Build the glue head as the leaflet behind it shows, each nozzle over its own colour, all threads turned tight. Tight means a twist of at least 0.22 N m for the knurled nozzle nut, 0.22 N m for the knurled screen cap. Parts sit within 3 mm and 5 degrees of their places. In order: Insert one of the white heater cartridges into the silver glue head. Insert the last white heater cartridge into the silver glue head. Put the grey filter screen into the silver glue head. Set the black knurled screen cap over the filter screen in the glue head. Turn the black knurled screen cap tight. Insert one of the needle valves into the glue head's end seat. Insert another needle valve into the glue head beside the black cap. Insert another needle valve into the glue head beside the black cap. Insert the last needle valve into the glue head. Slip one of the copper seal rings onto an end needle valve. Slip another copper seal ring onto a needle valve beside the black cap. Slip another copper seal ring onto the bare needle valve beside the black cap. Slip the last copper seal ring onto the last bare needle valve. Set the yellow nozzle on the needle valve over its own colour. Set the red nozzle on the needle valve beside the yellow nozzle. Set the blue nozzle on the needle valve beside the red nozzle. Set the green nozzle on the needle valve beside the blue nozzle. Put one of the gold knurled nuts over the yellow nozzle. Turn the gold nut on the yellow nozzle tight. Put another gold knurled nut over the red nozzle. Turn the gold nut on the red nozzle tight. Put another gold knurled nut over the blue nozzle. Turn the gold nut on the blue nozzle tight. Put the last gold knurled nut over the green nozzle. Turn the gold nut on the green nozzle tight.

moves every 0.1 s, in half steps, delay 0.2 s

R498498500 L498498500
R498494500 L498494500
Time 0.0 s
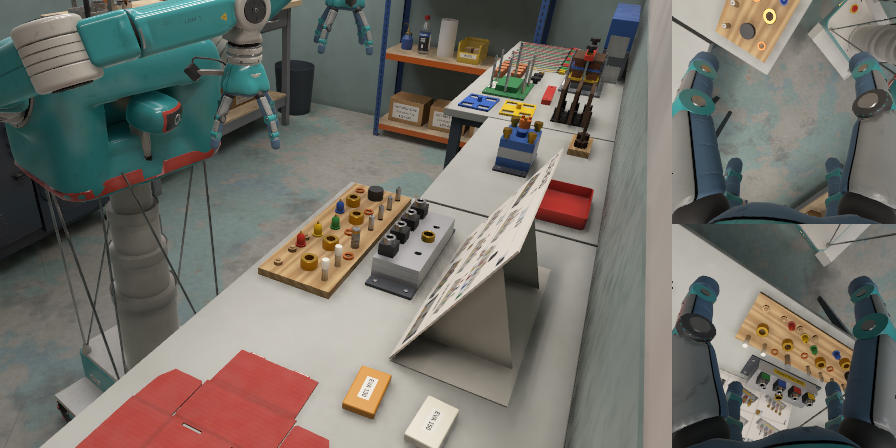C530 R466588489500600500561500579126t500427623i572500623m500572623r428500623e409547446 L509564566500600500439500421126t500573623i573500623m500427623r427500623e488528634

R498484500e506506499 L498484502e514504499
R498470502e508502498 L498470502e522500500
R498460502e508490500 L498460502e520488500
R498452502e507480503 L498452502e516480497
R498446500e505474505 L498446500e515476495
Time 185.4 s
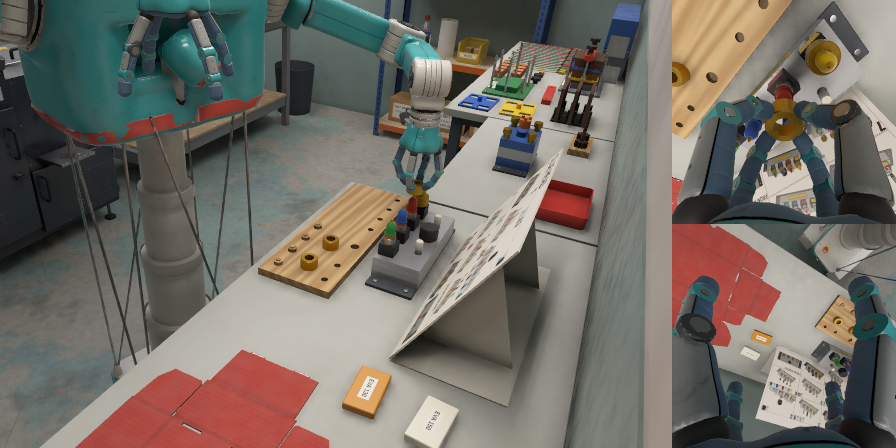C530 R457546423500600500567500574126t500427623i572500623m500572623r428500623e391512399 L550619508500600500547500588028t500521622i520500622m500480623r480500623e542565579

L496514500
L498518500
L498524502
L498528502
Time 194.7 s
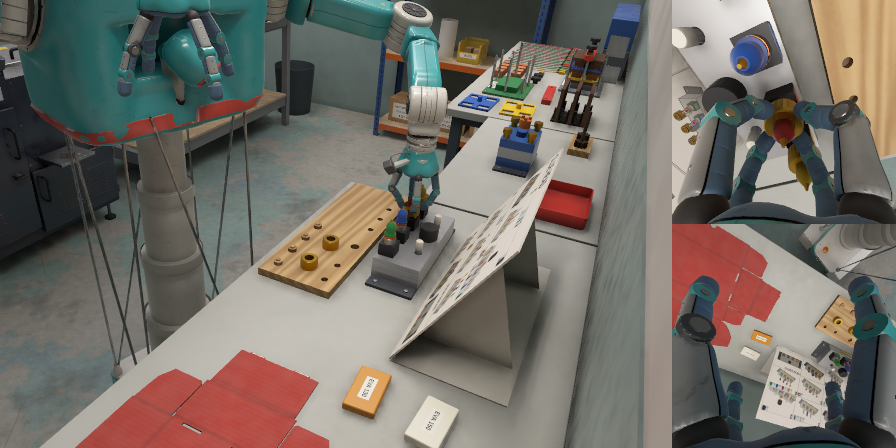C530 R457546423500600500567500574126t500427623i572500623m500572623r428500623e391512399 L550631508500600500404500526027t500521623i521500622m500480623r480500623e545554576

L498498502500614500500t500501500i501500500m500499500r499500500
L498498502500572500500t500502500i502500500m500498500r498500500
L498498502500526500500t500503500i503500500m500497500r497500500
Lt500503500r497500500
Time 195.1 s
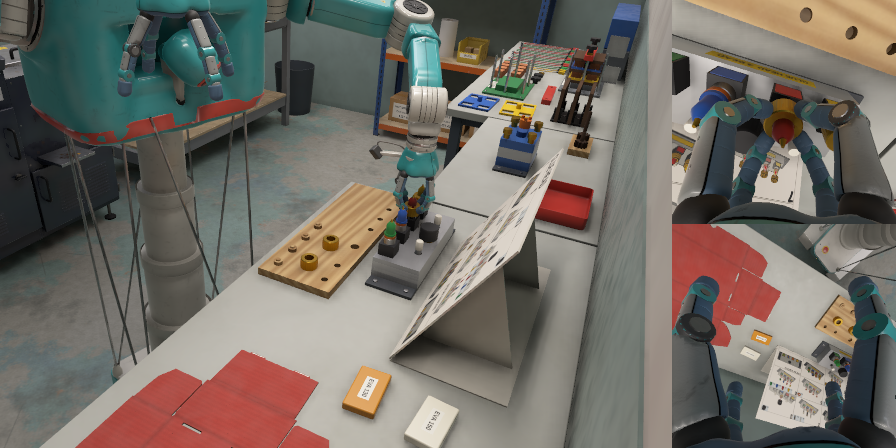C530 R457546423500600500567500574126t500427623i572500623m500572623r428500623e391512399 L550631508500600500455500589031t500522623i523500623m500478623r479500623e545553576

hold
L498496500500492500500m500498500r497500500
L498496500500450500500t500501500i501500500
L498498500500406500500m500498500
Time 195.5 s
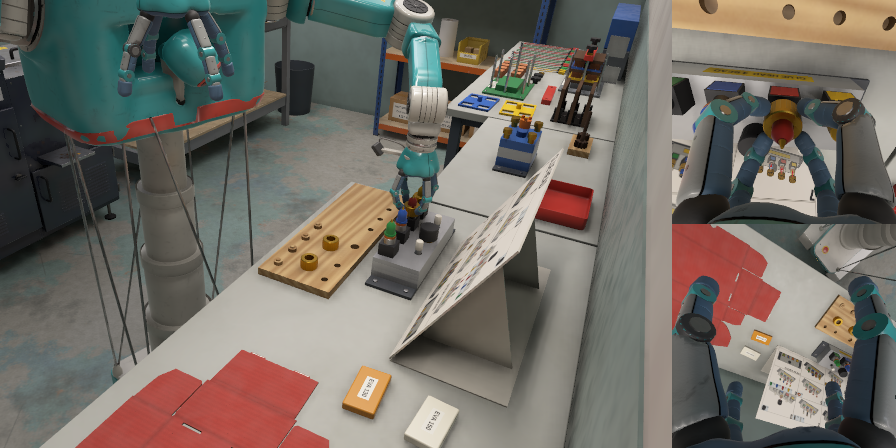C530 R457546423500600500567500574126t500427623i572500623m500572623r428500623e391512399 L550631508500600500459500591036t500525623i525500623m500476623r476500623e545553576

L498498500500384500500t500501500i501500500r499500500e500502500
L500498502500378500500
L500496502500378500500
L498496502500378500500
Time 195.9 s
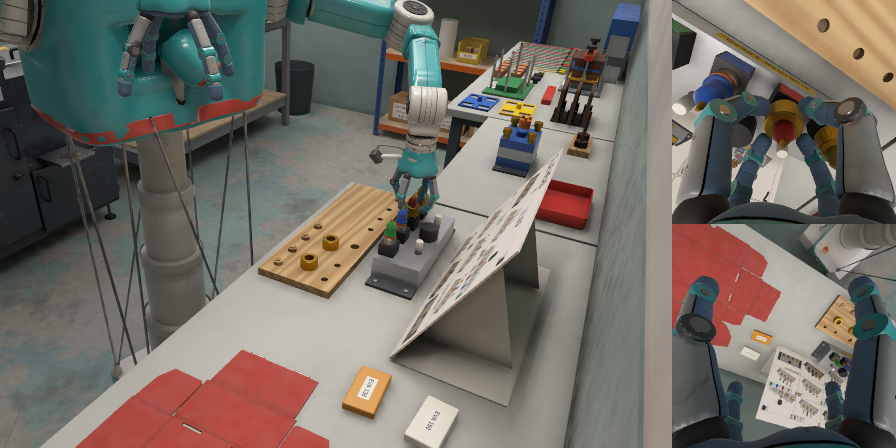C530 R457546423500600500567500574126t500427623i572500623m500572623r428500623e391512399 L549631508500600500410500545039t500526623i526500623m500474623r474500623e545554576

L498498500500380500500
L498498500500380500500
L500496500500380500500
L498496502498378500500
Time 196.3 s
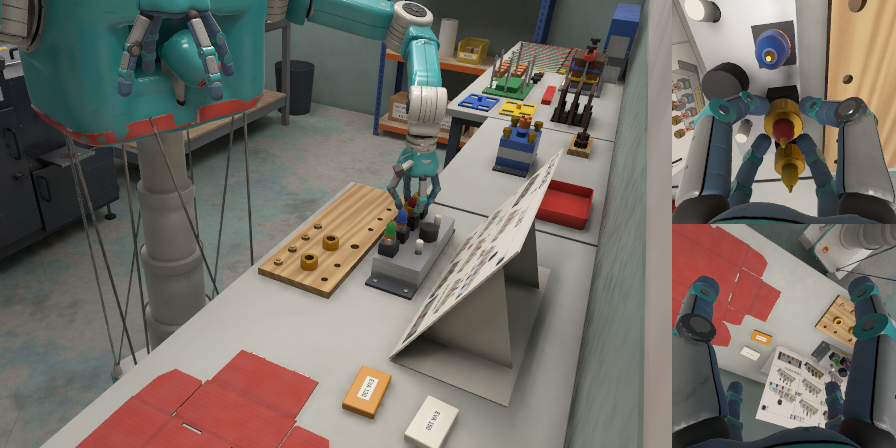C530 R457546423500600500567500574126t500427623i572500623m500572623r428500623e391512399 L549631508500600500409500458039t500526623i526500623m500474623r474500623e545556577

L498498502498378500500
L500498502500378502500
L500498502500378502500
L498498500500378500500
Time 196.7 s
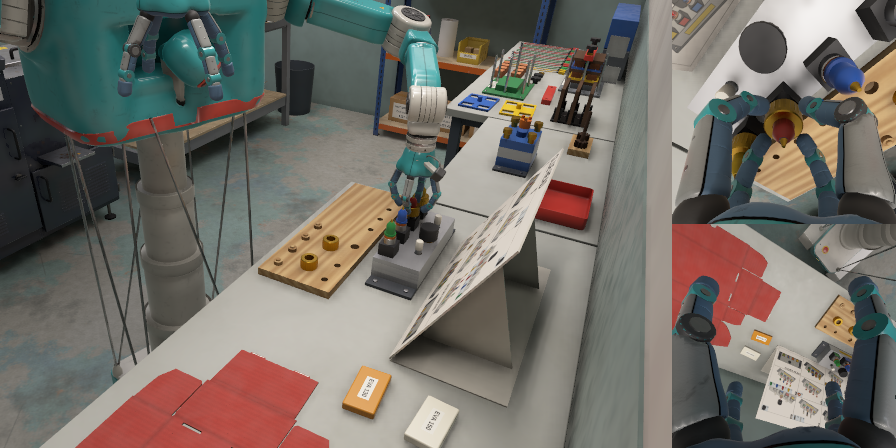C530 R457546423500600500567500574126t500427623i572500623m500572623r428500623e391512399 L549631508500600500476500403039t500526623i526500623m500474623r474500623e544559578

L498498500500378500500
L498498502500380500500
L498496502500380502500
L498496500500378502500
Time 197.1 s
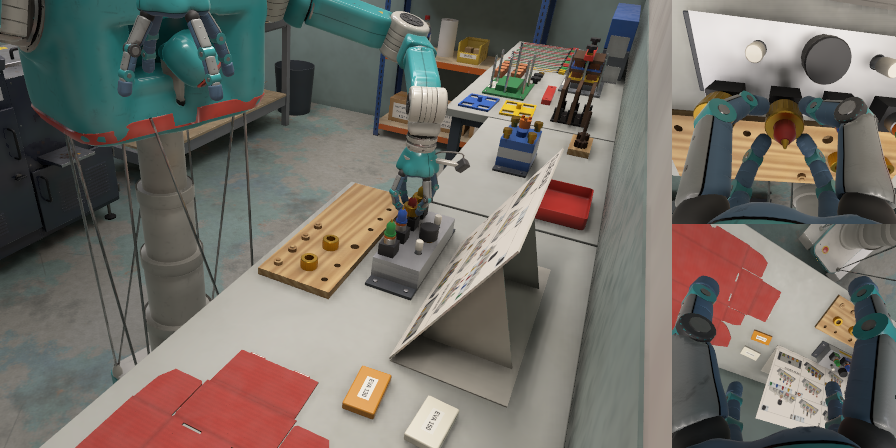C530 R457546423500600500567500574126t500427623i572500623m500572623r428500623e391512399 L549632508500600500552500415039t500526623i526500623m500474623r474500623e543561578

L500496500500378500500
L500498502502378500500
L498498502500378502500
L498498500500380500500t500496500i496500500m500505500r504500500
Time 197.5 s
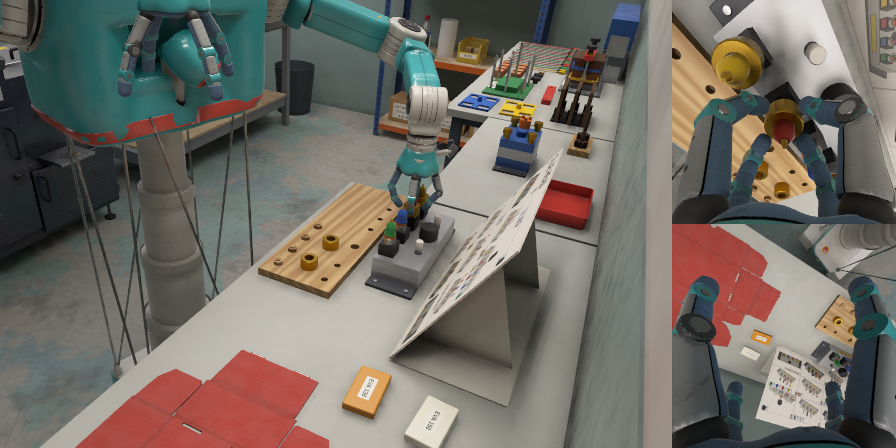C530 R457546423500600500567500574126t500427623i572500623m500572623r428500623e391512399 L550631508500600500600500498039t500526623i526500623m500474623r474500623e542565579

L498498500500380500500t500495500i495500500r505500500
L500496500500386500500t500495500i495500500m500505500r505500500
L500496502500428502500t500495500i495500500m500506500r505500500
L500498502500472500500t500497500i499500500m500501500r506500500
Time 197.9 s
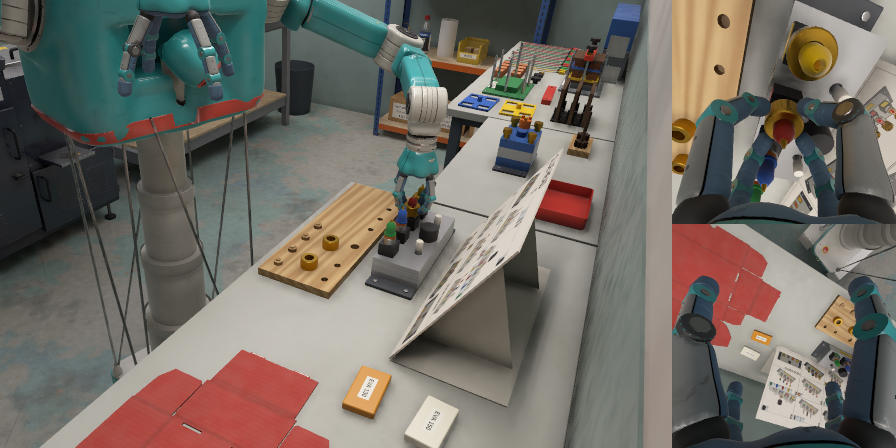C530 R457546423500600500567500574126t500427623i572500623m500572623r428500623e391512399 L549631508500600500572500569034t500523623i524500623m500476623r476500623e541568579

L498498502t500496498i494500497m500506497r506500497
Lt500491495i485500493m500516492r514500493
L498498500500510500500t500489494i482500491m500519491r516500491
L498498500500550500500i483500492m500517492
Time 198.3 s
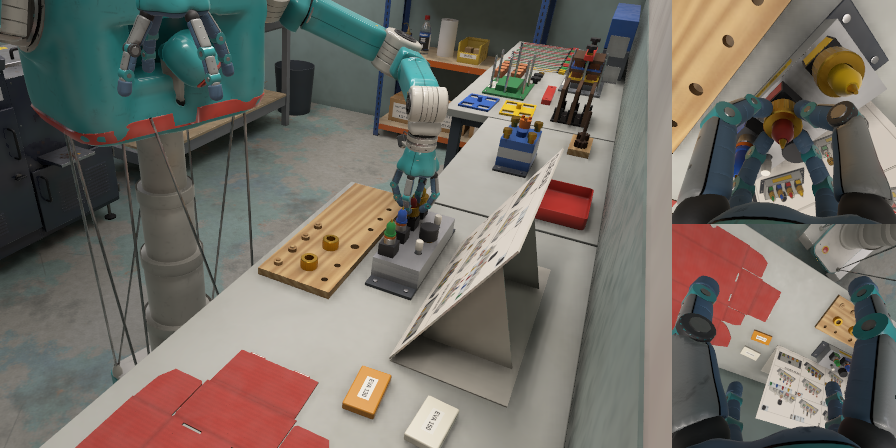C530 R457546423500600500567500574126t500427623i572500623m500572623r428500623e391512399 L550631508500600500546500589030t500521623i522500623m500478624r479500624e540570579

L498496502500594500500i484500493
L498496502500616500500
L498496502500622500500t500489495i483500492m500518491r517500492
L498496502500622498500t500490496i484500493m500516493r516500493
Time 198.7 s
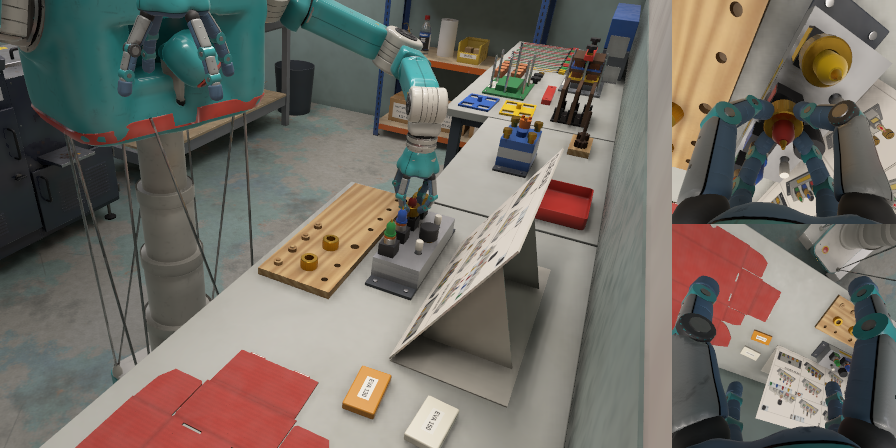C530 R457546423500600500567500574126t500427623i572500623m500572623r428500623e391512399 L550632508500600500574500567028t500520622i521500622m500479623r480500623e541568579

L498496502498622498500t500489495m500517492r517500492
L498496502500622500500m500516493r516500493
L498496502500622500500t500488494i482500492m500518491r518500491
L498496502500620500500t500486494i480500491m500521490r520500490
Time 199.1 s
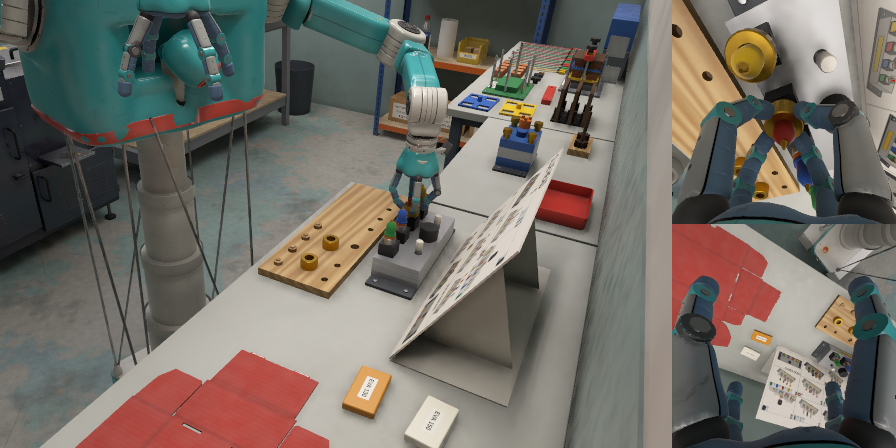C530 R457546423500600500567500574126t500427623i572500623m500572623r428500623e391512399 L549632508500600500596500473028t500520623i521500622m500479623r480500623e542564578

L498496502500622498500t500488495i482500492m500518492r518500492
L498496502498622498500t500486493i480500490m500520490r520500490
L498496502498622500500t500489495i485500493m500516493r516500493
L500496502500622500500i483500492m500517492r517500492
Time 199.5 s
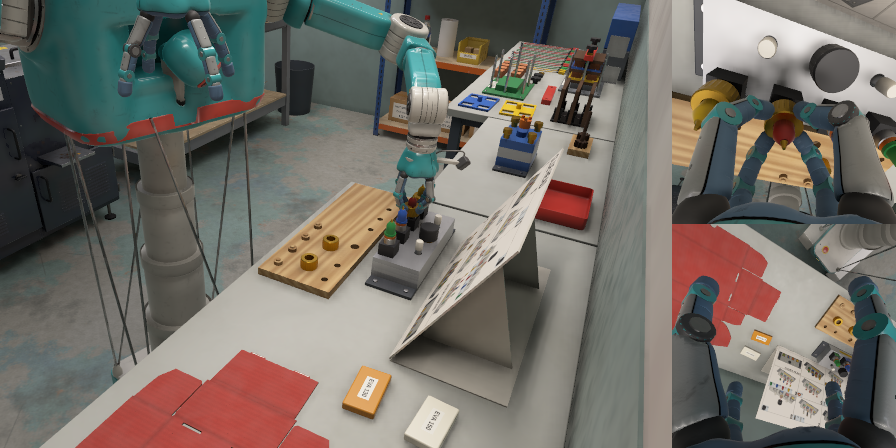C530 R457546423500600500567500574126t500427623i572500623m500572623r428500623e391512399 L549632508500600500539500408028t500520623i521500623m500479623r480500623e543561578

L500498502500622498500t500487494i481500491m500519491r519500491
L500496502500622498500t500489495i484500493m500516493r516500493
L500496502500622500500t500488494i482500491m500518491r518500491
L500498502500622500500t500486493i480500490m500520490r520500490
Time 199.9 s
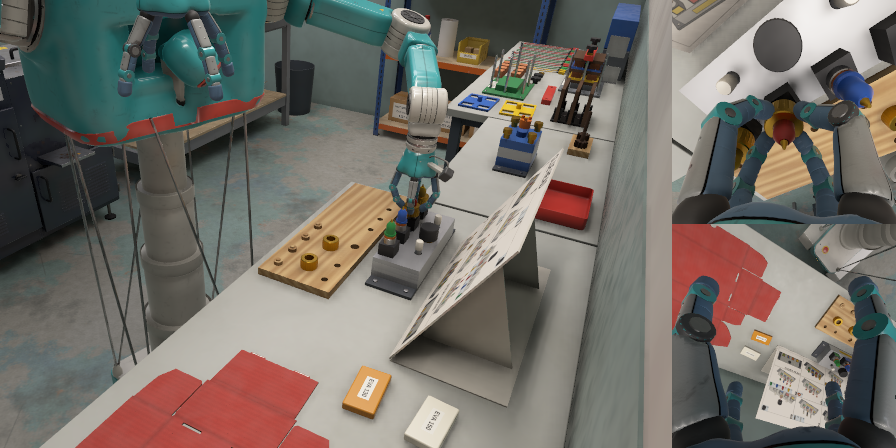C530 R457546423500600500567500574126t500427623i572500623m500572623r428500623e391512399 L549632508500600500463500407028t500520623i521500623m500479623r480500623e544559577

L500496502500620500500t500488494i482500491m500518491r518500491
L500496502498622498500t500486493i480500490m500520490r520500490e504482496
L500498502498622500500i479500489m500521489r521500489
L500496502500622500500t500485492i478500488m500522488r522500488
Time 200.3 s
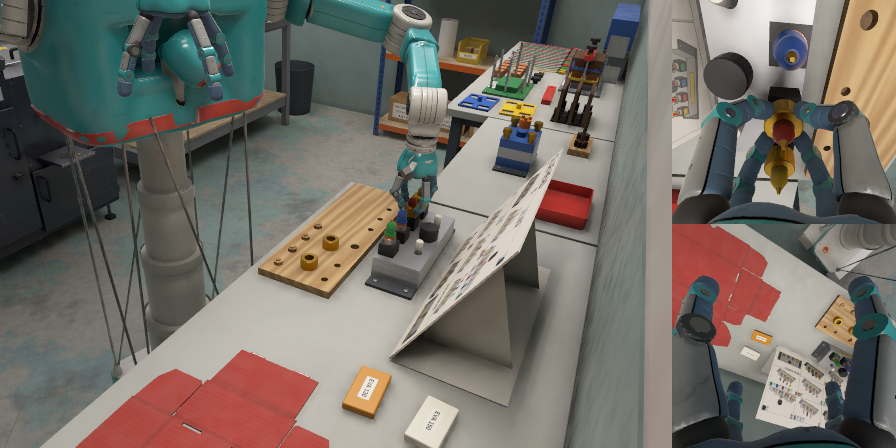C530 R457546423500600500567500574126t500427623i572500623m500572623r428500623e391512399 L549632508500600500402500482028t500520623i521500623m500479623r480500623e545555577

L500496502500622498500t500488495i483500492m500517492r517500492
L500498502500622498500t500496499i494500498m500506498r506500498
L500496502500612500500t500501500i501500500m500499500r499500500
L498498502500572500500t500502500i502500500m500498500r498500500
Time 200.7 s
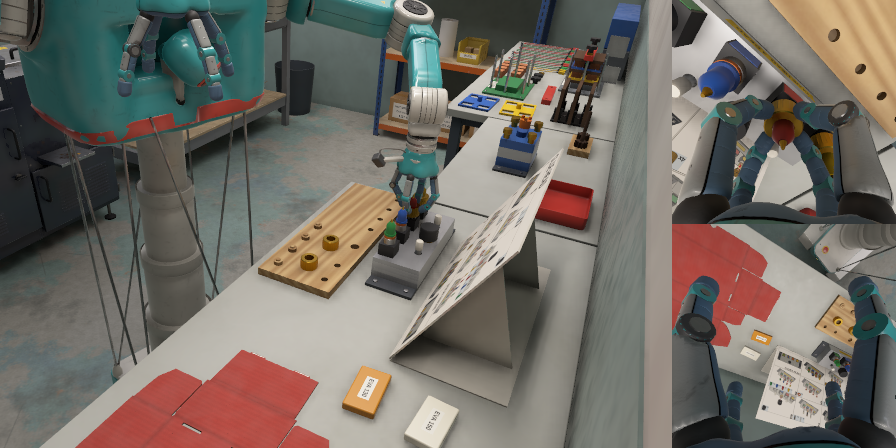C530 R457546423500600500567500574126t500427623i572500623m500572623r428500623e391512399 L549632508500600500425500566028t500520623i521500623m500479623r480500623e545553576

L498498500t500503500i503500500m500497500r497500500
Lt500504500i503500500m500497500r496500500
L498496500500500500500r497500500
Lr497500500
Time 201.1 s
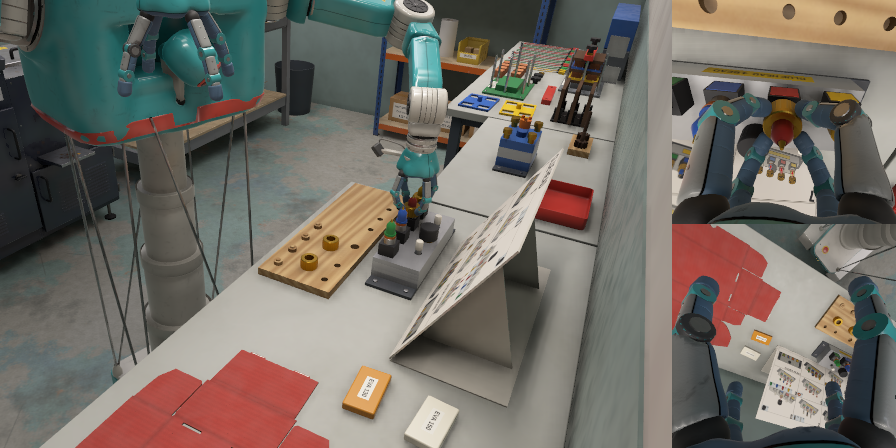C530 R457546423500600500567500574126t500427623i572500623m500572623r428500623e391512399 L550632508500600500459500591033t500523623i524500623m500477623r478500623e545552576

L498498500500492500500m500499500
L498498500500450500500
L498498502500406500500t500501500
L498498502500384500500
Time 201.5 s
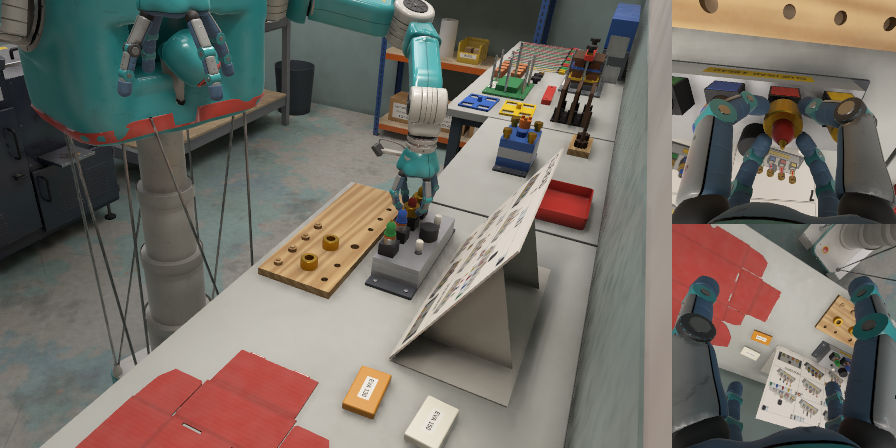C530 R457546423500600500567500574126t500427623i572500623m500572623r428500623e391512399 L550632508500600500453500588038t500526623i526500623m500474623r474500623e545553575

L498496500500380500500
L500496500500378500500
L500498502500378500500
L498498502500378500500
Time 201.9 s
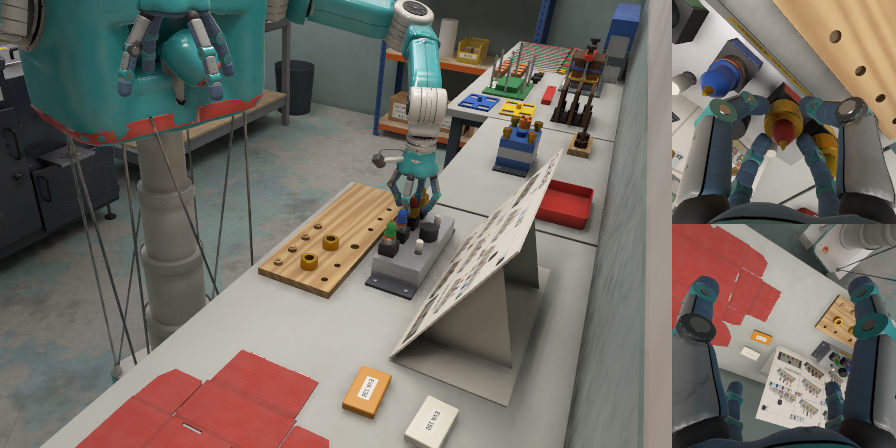C530 R457546423500600500567500574126t500427623i572500623m500572623r428500623e391512399 L549632508500600500403500524039t500527623i526500623m500474623r474500623e545555576

L498496502500378500500
L498496500500378500500
L498498500498378500500
L498498502498378500500
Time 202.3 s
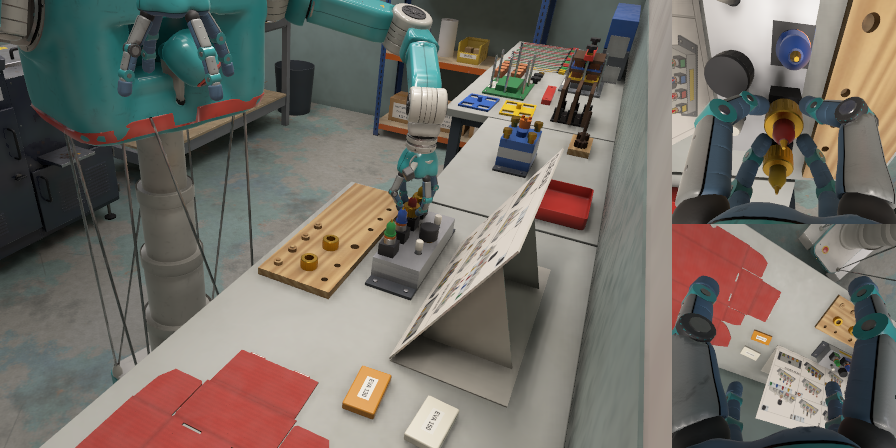C530 R457546423500600500567500574126t500427623i572500623m500572623r428500623e391512399 L549632508500600500415500448039t500527623i526500623m500474623r474500623e544557577

L498498502500378502500
L500496500500380502500e498506500
L500498500500378500500
L498498502500378500500
